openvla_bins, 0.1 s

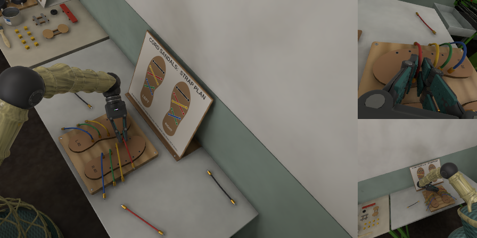R -233 77 1301, 22 98 3, -95 22 -24, 11. Base. Camera 1206, 8 -56 -82

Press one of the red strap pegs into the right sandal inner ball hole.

128 129 130 128 128 128 1 128 128 128
